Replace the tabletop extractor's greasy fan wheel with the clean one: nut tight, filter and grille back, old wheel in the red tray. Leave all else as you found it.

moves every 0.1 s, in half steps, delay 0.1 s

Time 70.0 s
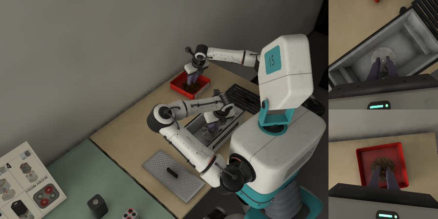C544 R523772580484595527586500551022e605710538 L543769490491595528595500531023e487685434

L500502500
hold
R501502502500500500510 L500502500500500500510
R501502502500500500509 L500502500500500500508e502494499
hold
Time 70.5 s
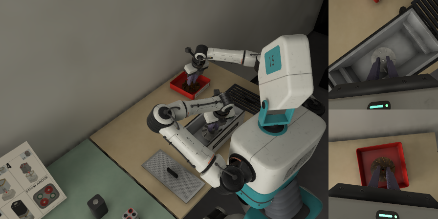C544 R523772580484595527586500551022e605710538 L543769490491595529595500531023e487685434

hold
L500496500
L500476500500498500500
L500450500499496498511
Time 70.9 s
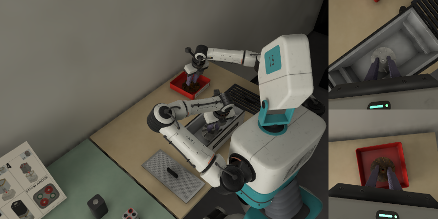C544 R523773580484595527586500551031e605710538 L543768490491595528595500531031e487684434

L500426500495494497500
L497414497493490498500
L494420491493490498500
L485438481493490498500e501474471
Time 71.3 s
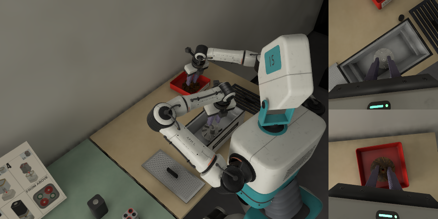C544 R523772580484595527586500551031e605710538 L543752489491596525593499536042e488678429

L462458458493488498500
R499496498 L442470437493488498500
R499480498499500498500 L430484423493486496500
R503462495498500499511 L425494420491486496500
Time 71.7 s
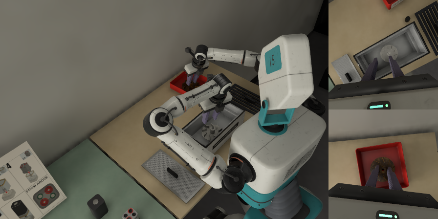C544 R523772580484595527586500551031e605709537 L533743479491598519590499544042e480678415

R514454484495500497500 L425500418491486496500e461526407
R529456468490500494500 L427502418491486496500e468530403
R546464448488500493500 L427502418491486496500e472538402
R561478434485500491500 L425502418491484496500e479542406
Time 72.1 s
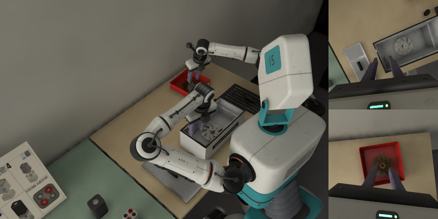C544 R528762575487597522586500551042e610704538 L517742461493599513584499554042e472685393

R568490428485500490500 L427508420491484496500e486548407
R567498426485498490500 L428518422491486496500e493554411
R567506424483498490500e553494511 L433540427491486496500e497560418
R567512426483500490500 L442560437491486496500
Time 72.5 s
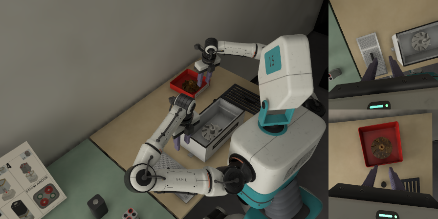C544 R542760559493599512585500552042e622702541 L501745444496600507578499563042e470698372

R560522437485500491500 L460576457491486496500
R547532450488500493500 L477580475493488496500
R529534470490500492500 L491564488495492497500
R512528484493500496500 L497540495498494499500
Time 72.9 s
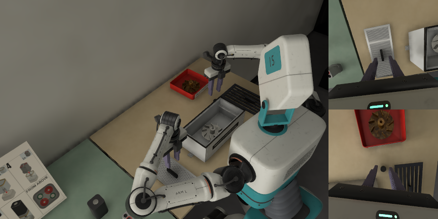C544 R554765547498600503585500552042e630704543 L494761436500600501572499570042e470707364

R502516493495500497500 L499520498
hold
R500500500
hold
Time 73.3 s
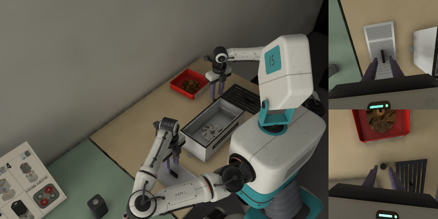C544 R554768545500600500585500552042e629705543 L494765435500600500570499571042e470708364

hold
R500516500
R500534500
R500542500
R501540502
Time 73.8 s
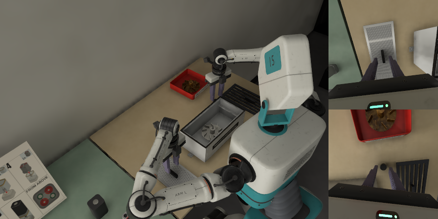C544 R554773545500600500585500552042e630708544 L494765435500600500570500571042e470708364

R500532500
R500520500
R500508500
hold
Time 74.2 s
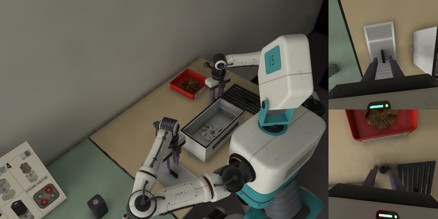C544 R554779545500600500585500552042e630710544 L494765435500600500570499571042e470708364

hold
R500500500500500500460
R500500500500500500460
R500500500500500500460
hold
R500500500500500500471
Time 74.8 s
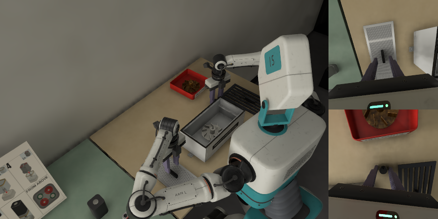C544 R554779545500600500585500552027e630710544 L494765435500600500570500571042e470708364

hold
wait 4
R500482500500496500500
R500460500500492500500
R500436500500480500500
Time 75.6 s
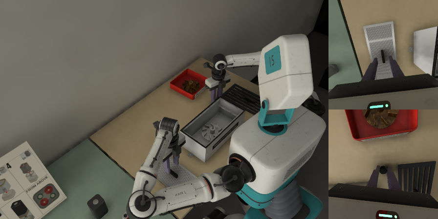C544 R554776545500600500584500554027e630708544 L494765435500600500570500571042e470708364

R500422500500470500500
R499418498500466500500e494460491
R501418496502464499500
R497422482502462499500
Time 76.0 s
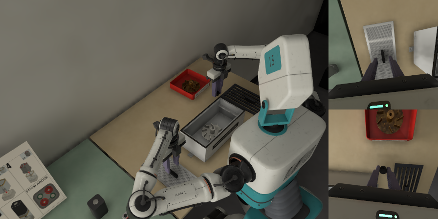C544 R554759545500600500570500571027e629701542 L494765435500600500570500571042e470708364

R492432463499464498500
R490448445499464498500
R488464431500464500500
R485480421500464500500
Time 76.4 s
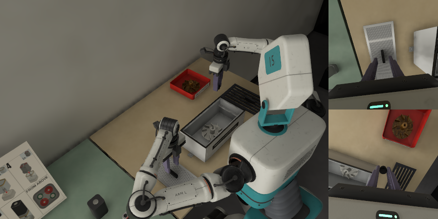C544 R553746536500600501547500588027e625695540 L494765435500600500570500571042e470708364

R485490419499464498500
R485496419498464499500
R483500420498464501500e470488489
R482502418498464501500
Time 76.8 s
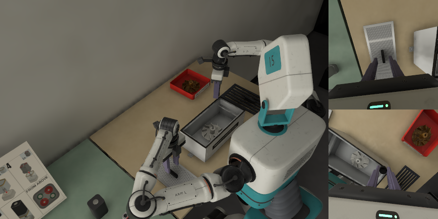C544 R549744518500600500521500598027e618693538 L494765435500600500570500571042e470708364

R484502417500464500500
R484506417498464501500
R485512421498466501500
R486524431498468501500
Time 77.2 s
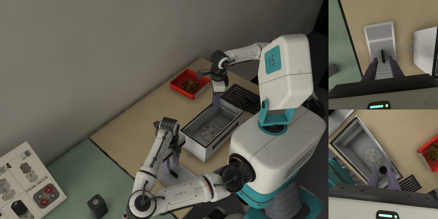C544 R546745500500600500494500600027e609692535 L494765435500600500570500571042e470708364

R487536443498468501500
R493550467500470500500
R499558488500472500500
R499550498498478501500e500524508
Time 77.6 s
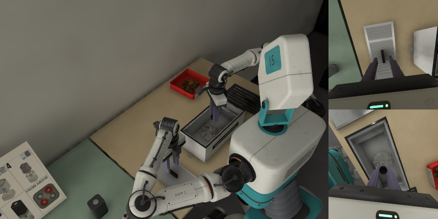C544 R543754490500600500470500595027e603698534 L494765435500600500570500571042e470708364

R501538502500484500500
R501518502
R500506500500498500500
hold
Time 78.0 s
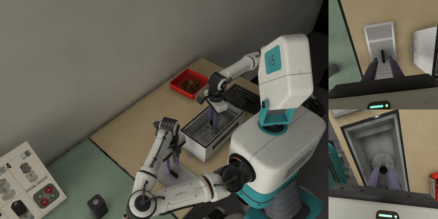C544 R544760490500600500461500592027e603700535 L494765435500600500570499571042e470708364

hold
hold
R499506498
R498512499
R498516499
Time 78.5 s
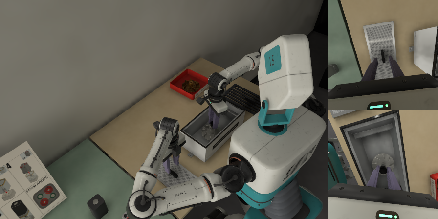C544 R543762489500600500461500592027e603700535 L494765435500600500570499571042e470708364

R500516500
R500516500
R500514500
R500508500
